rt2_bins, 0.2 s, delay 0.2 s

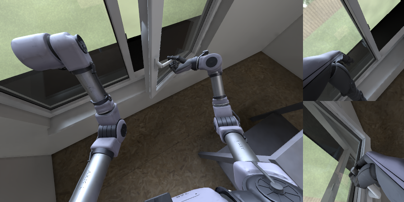R 636 -240 996, 75 63 17, -1 27 -96, 0, tips 13 47 121, 21 51 124, 5 45 62, -12 43 55, -28 40 51. L 598 167 1041, 0 0 -100, -100 0 0, 96, tips 15 12 123, 26 -105 124, 5 -106 125, -16 -106 122, -40 -102 103. Base. Camera 218 -17 1411, 41 -12 -91, -27 -96 0

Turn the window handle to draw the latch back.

0 147 139 134 116 120 119 255 128 128 128 128 128 128 128 128 128 128 128 128 128 128 128 128 128 128 128 128 128 0 128 128 128 128 128 128 128 128 128 128 128 128 128 128 128 128 128 128
